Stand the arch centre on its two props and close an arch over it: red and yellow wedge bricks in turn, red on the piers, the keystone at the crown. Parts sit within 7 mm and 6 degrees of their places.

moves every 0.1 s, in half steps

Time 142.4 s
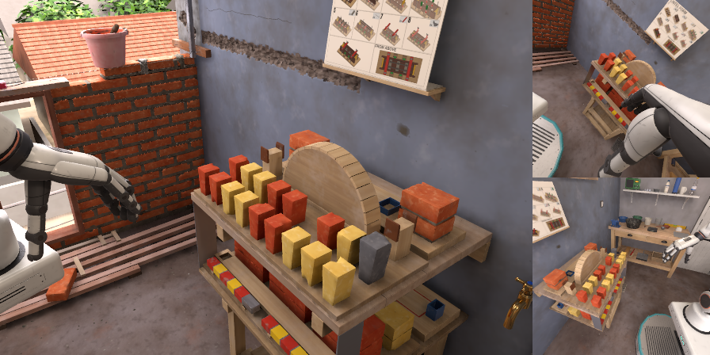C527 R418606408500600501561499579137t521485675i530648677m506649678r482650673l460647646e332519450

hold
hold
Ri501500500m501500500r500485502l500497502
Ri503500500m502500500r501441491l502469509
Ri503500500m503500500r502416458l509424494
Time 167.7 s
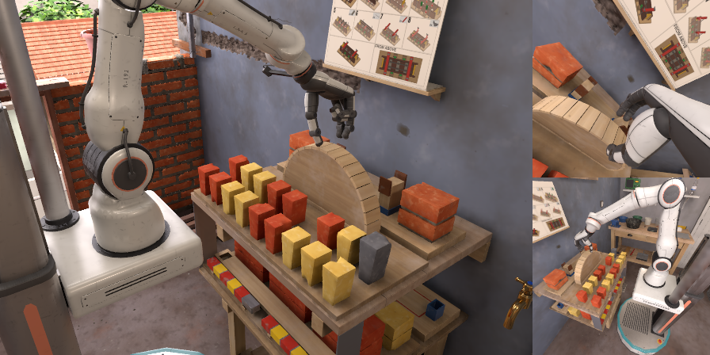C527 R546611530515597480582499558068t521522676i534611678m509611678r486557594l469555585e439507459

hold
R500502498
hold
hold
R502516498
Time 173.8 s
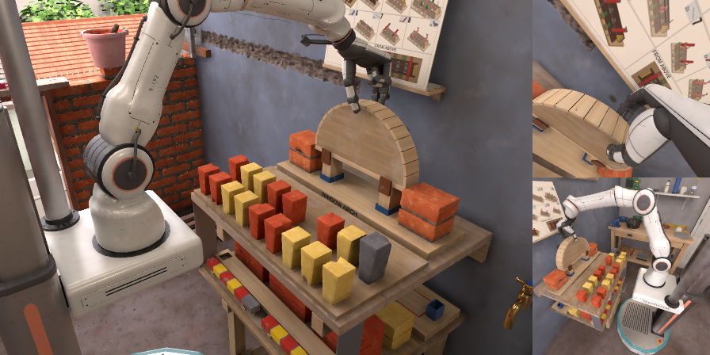C527 R574592549519596479581497558069t522521677i534612678m509612678r486558586l469556578e458516475

R469448482493502482500r500499505
R453466470491502482500r500500503l501500502
R433482458487502485500t500501500r500500503l501500502
R418496449484502491500r500500503l501500502
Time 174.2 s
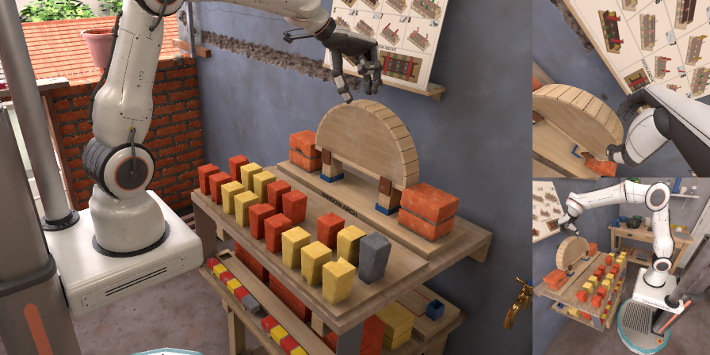C527 R565584543531591472581490558069t522521677i534611678m509611678r486557592l470556582e446510468

R415516446483504493500l500500502
R418536449483504495500l500500502
R424556452480504498500
R431566456480504498500
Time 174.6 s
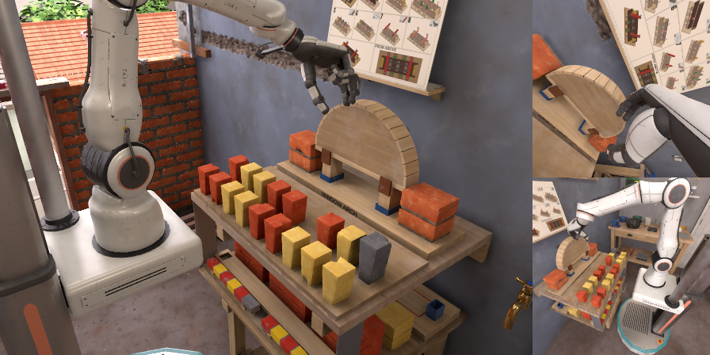C527 R547590532535585461582492557068t522522677i534611678m509611678r486557594l469556584e435506459

R439576459480504496500
R442582462480502496500
R446590465480502496500
R449588467483502495500
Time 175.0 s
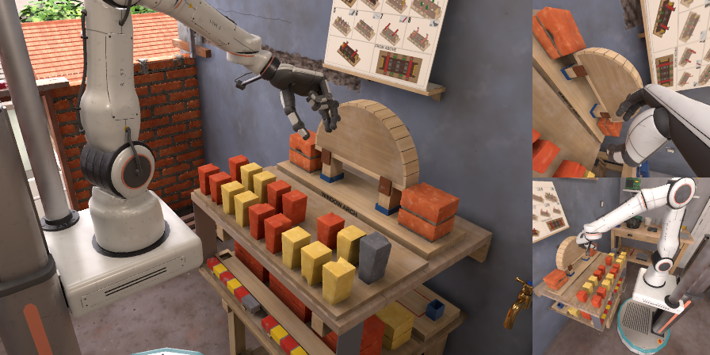C527 R535606523538577450582496557068t522522677i534611678m509611678r486557594l469556584e432506458

R449594467481502494500
R453592468481500494500
R455594469483500493500
R461586472485498493500
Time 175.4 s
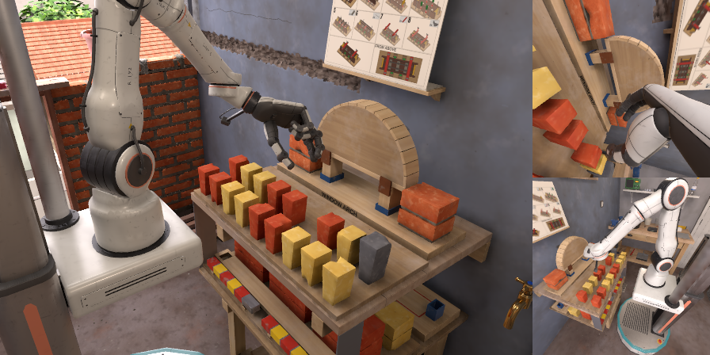C527 R524625516543568440582498557068t522522677i534611678m509611678r486557594l469556584e435508467

R468578477489498494500
R479564484493498496500
R488546489494500499500
R497528493
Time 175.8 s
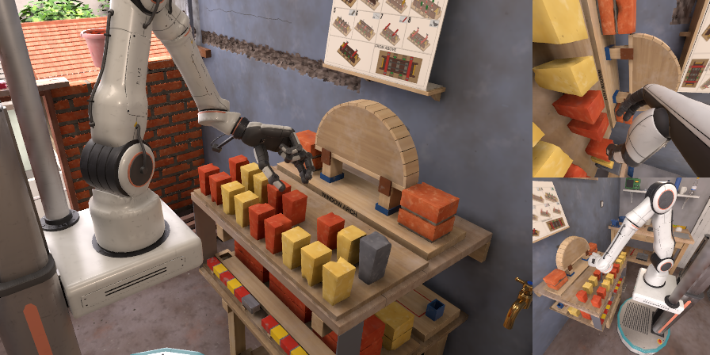C527 R519638512546561436582499558068t522522677i534611678m509611678r486557594l469556584e439511477

R500514498
R500508498
hold
hold
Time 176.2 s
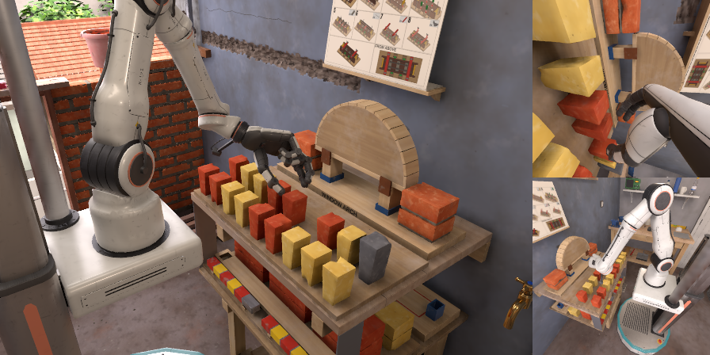C527 R519640512546561436582499558068t522522677i534611678m509611678r486557594l469556584e440512479

hold
R500516498
R502534498
R502548500498500500500
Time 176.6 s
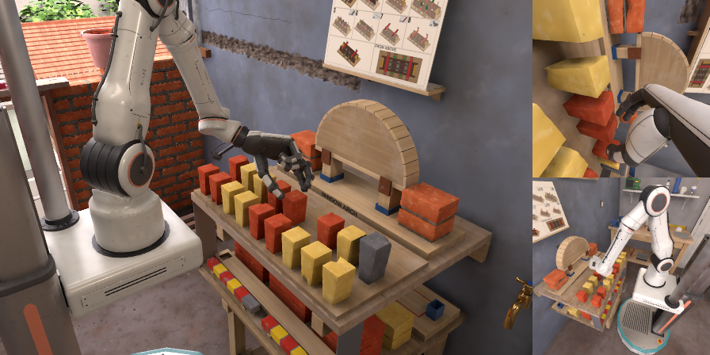C527 R519645512546561436582499558068t522522677i534611678m509611678r486557594l469556584e441513482

R502552500t500503500i499496500m500497500
R500548500t500508500i499491500m500491500
R500534498t500512500i500487500m500488500
R498518498t500511500i500494500m500494500
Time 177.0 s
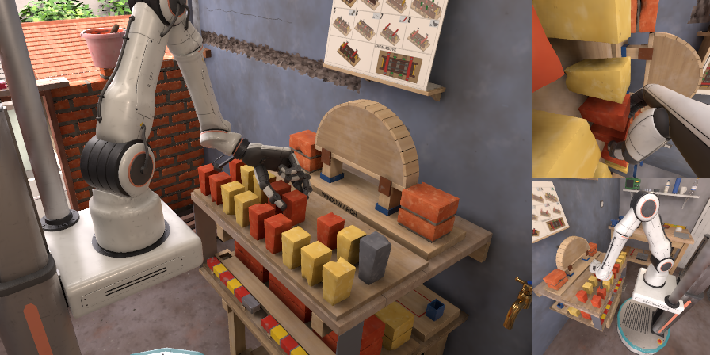C527 R519654513546560435582500558053t521529677i534602679m509603678r486557594l469556584e445518490

Rt500501499i500498499m500499499
Rt503516497i499493498m499493497r500501497l501500498
Rt504530492i498485496m499485495r500500496l501501496
Rt505538489i498481495m499482494r500500496
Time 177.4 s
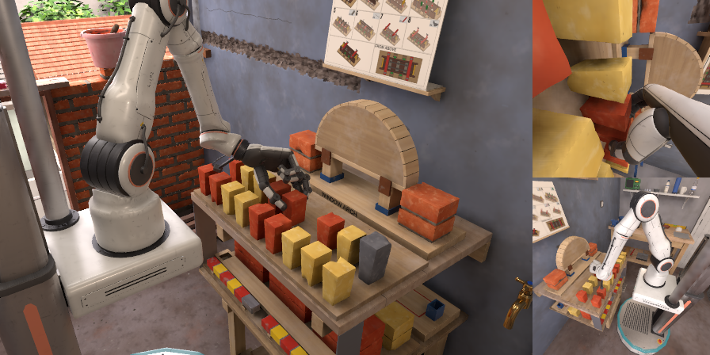C527 R519654513546561435582500558050t520531676i533602678m509602677r486557590l470556581e445519491

Rr500500496l501501496
R502498498t505538489i498479495m500480494r500500496l501501497
R505480497502500502500r500501496l500501497
R509458496503502507500m499480494r500501496l500501497
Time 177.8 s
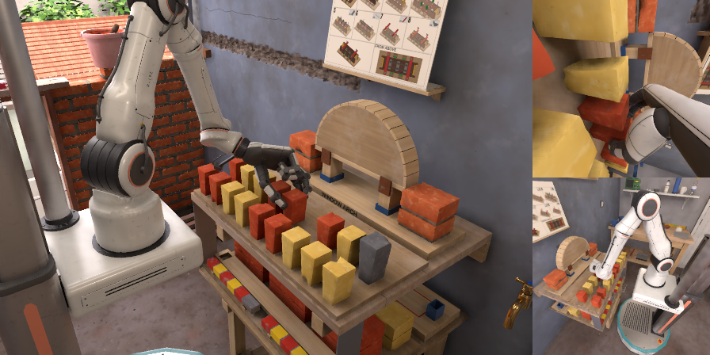C527 R520652512545562435582500558050t522531676i534602678m510601678r486558586l470558577e445518489

R524438495507504514500
R540428492510508522500t503537489m499482494r499501496l500501497
R556432485513510525500
R565438480516510524500t502536490i498481496m499483494r499501497l500501497
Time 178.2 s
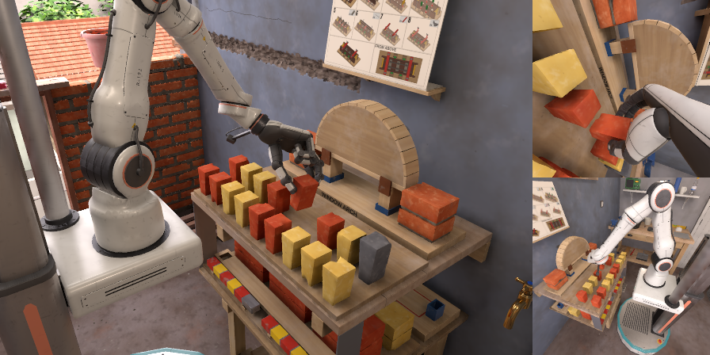C527 R528639510530573438584510553050t523530676i533602678m509601678r486559582l469559574e442510473

R576442475516510522500
R584446470517510518500t502535491r500502498
R586454466518510514500t502534491m500484495
R585458464518510512500i498482496r500502499
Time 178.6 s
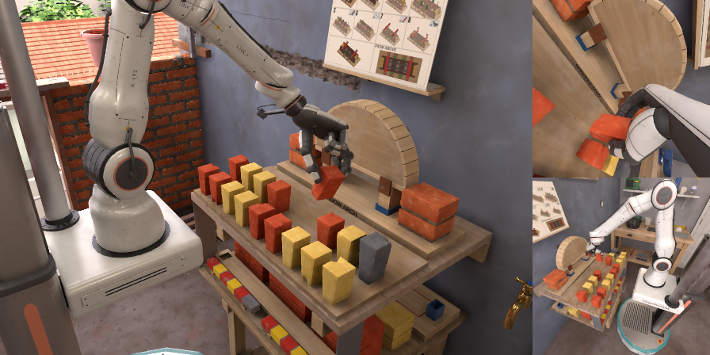C527 R545629504515583447586515548050t523530676i533602678m509601678r486560580l469560572e444509465

R583462464516510509500t501533491
R583464464517508507500
R580468465517508507500
R578470465517508507500
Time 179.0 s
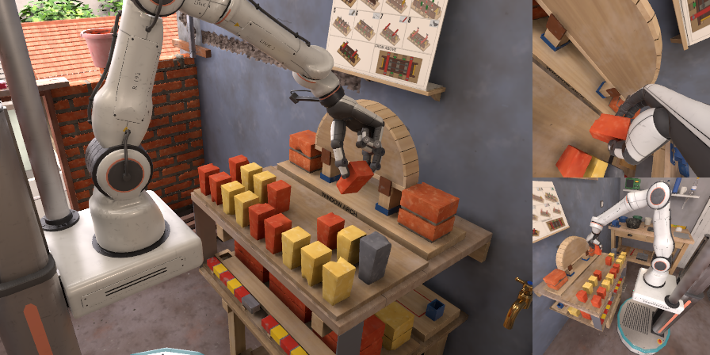C527 R562622498505590457588517544050t522530676i533602678m509601678r486561579l469560572e450510462

R580472465517508505500t502532492m499485495
R580476467519508506500
R580480467519506508500
R580482467521506508500
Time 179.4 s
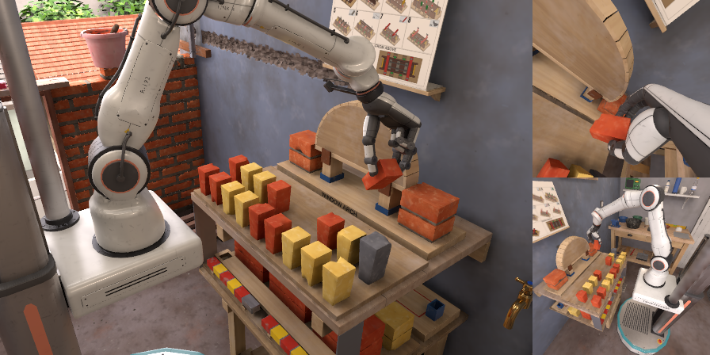C527 R578618492496595470589517542050t522530676i533602678m509601678r486561579l469560572e461514461

R584486470525506509500
R585492472526506511500
R582498476530504512500
R577504481532502513500
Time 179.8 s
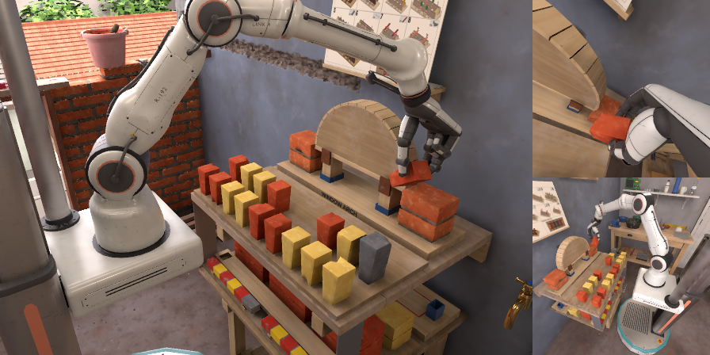C527 R596617488486599490589517542050t522530676i533601678m509601678r486561579l469560572e477523458

R568510487535500511500
R560516494536498511500
R549520498539496510500
R543522500539494508500
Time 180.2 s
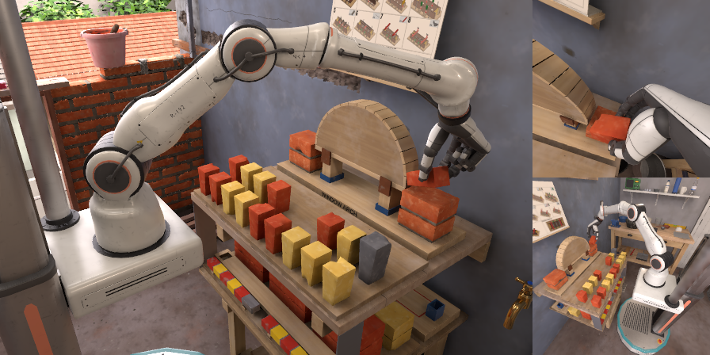C527 R608620489477596516586513549050t521530676i533601678m509601678r486561579l469560572e493537452

R536526505538492505500
R531528510538492505500
R522530513535494507500
R518530514531494506500
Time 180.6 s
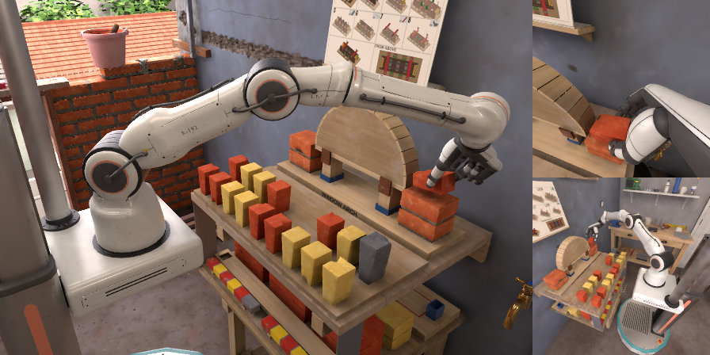C527 R614625492471588538583503556050t521530676i533601678m509601678r486561579l469560572e504554447

R507524514522496504500
R502518509512498502500
R499506504506500501500
R498504500
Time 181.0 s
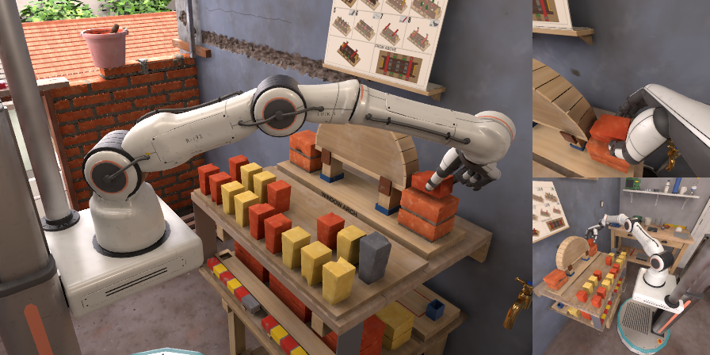C527 R614629495469584544581499558050t521530676i533601678m509601678r486561579l469560572e508562446

hold
R500498498
R500498498
hold
R498500498
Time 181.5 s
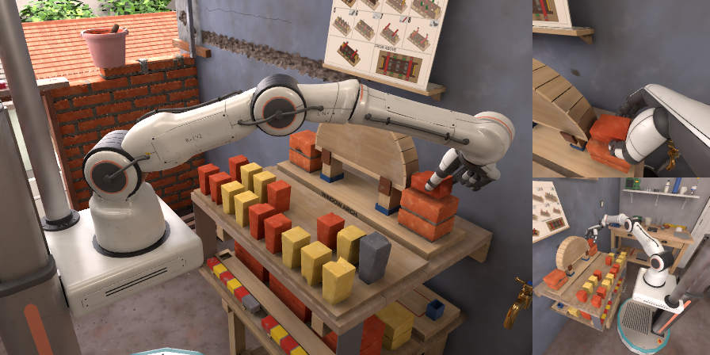C527 R614629495469584544582499558050t521530676i533601678m509601678r486561579l469560572e508562446

R497506504502500500500
R494512509
R492512509
R493508507
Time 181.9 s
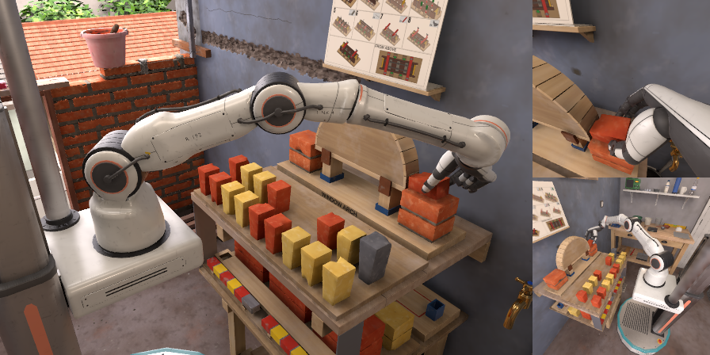C527 R613631497469584545582499558050t521530676i533601678m509601678r486561579l469560572e507560446

R495504503
R498502502
hold
R500502498t503533491i499483496
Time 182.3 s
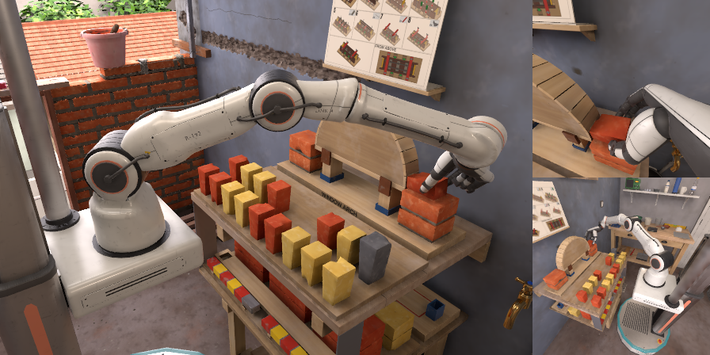C527 R612632498469584545582499558050t521530676i533601678m509601678r486561579l469560572e507560447

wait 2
R498504498t501517497i499491499m500492498
Rt500499500i499500500m500499500
Ri500501500m500501500
Rt500498500i500501500m500501500
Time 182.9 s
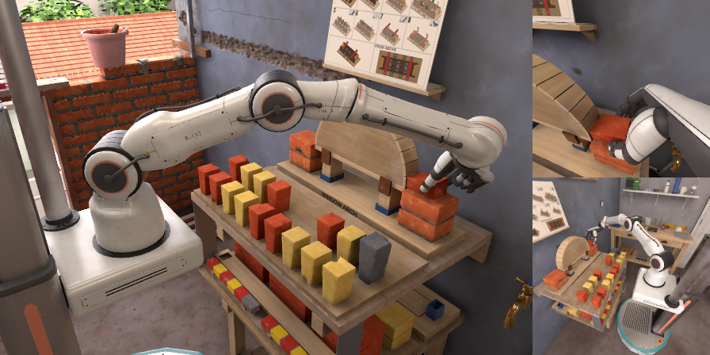C527 R612632498469584545582499558053t521528676i533603678m509603678r486561579l469560572e507560447

Rt500498500i500502500m500502500
R503500496t500498500i500502500m500502500
R509488485t500492500i500508500m500508500r500500504l501497503
R514474470502502498500t500494500i500506500m500507500r500498505l500498504
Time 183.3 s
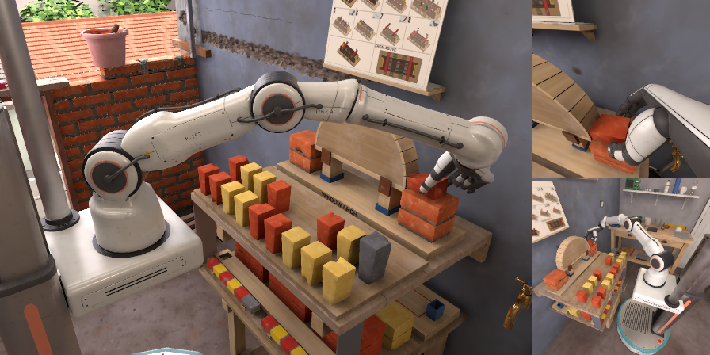C527 R613631497469584545582499558060t521525676i533607678m509606678r486561580l469559573e507561447

R512460462505506497500t500496500r500497510l501497508
R502454462509508496500l500499505
R484456470511508496500r500500505
R464464478510506500500r500500503l501500502
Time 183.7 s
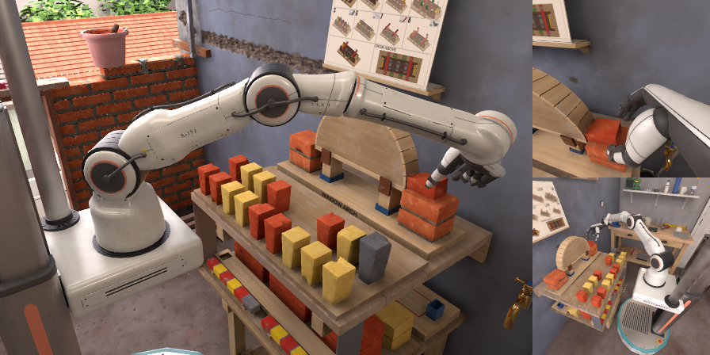C527 R613622490474582551584494553069t521521676i533611678m509611678r486558590l469556580e504554442

R438476494511500506500r500500503l501500502
R420488502512496511500l501500502
R411500509513492515500r500499502l500500503
R404506511513490517500t500501500
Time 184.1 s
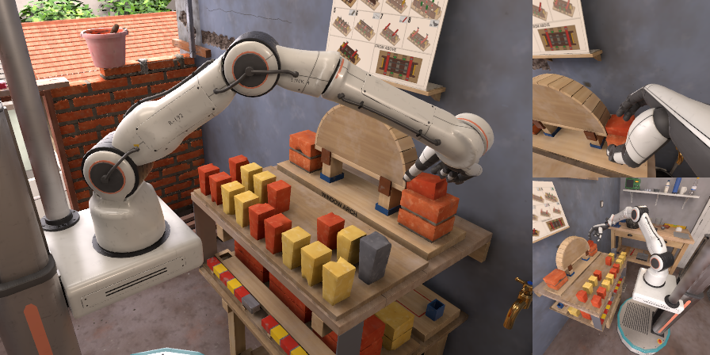C527 R597618491469576558584493554069t521521676i533611678m509612678r486558593l470556583e495540441

R401514517513488519500
R402518521511488518500
R402524523511490516500
R402526523511494515500
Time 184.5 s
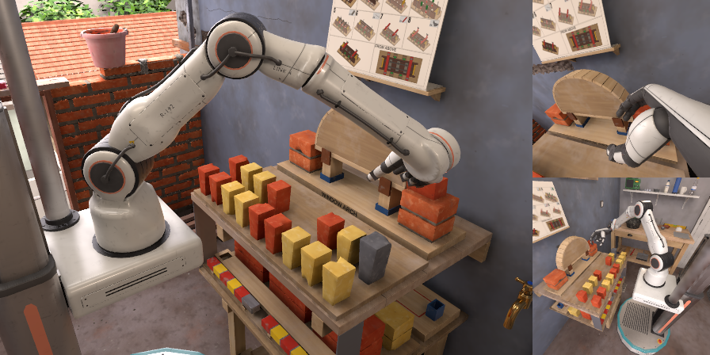C527 R575621496458566562581498558068t521522676i533611678m509612678r486557594l469556584e489532442

R404528524512496513500
R401530525512496513500
R403532525510496510500
R403532527511498508500
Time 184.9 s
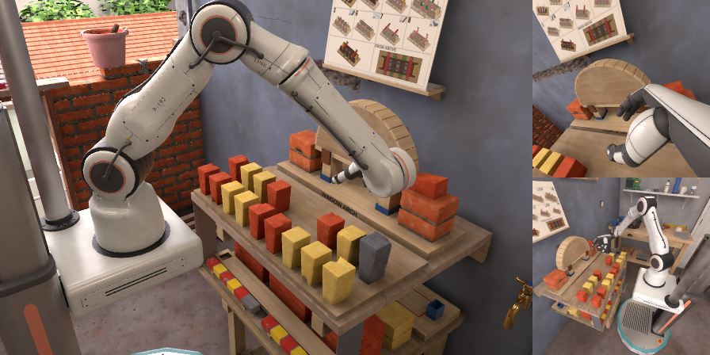C527 R554627501453558566581499559068t521522676i533611678m509612678r486557594l469556584e483526443

R402534529509500508500
R407534528509500508500
R407534528507500505500
R411534529505500505500
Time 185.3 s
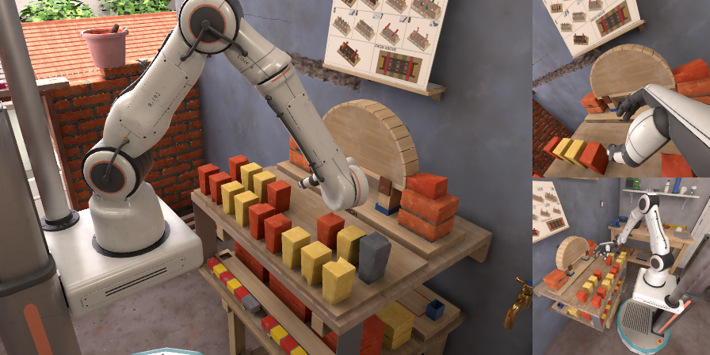C527 R533634508451552570582499558068t521522676i533611678m509612678r486557594l469556584e478523445

R425530528503500505500
R440530525503500505500
R462524517
R480516510
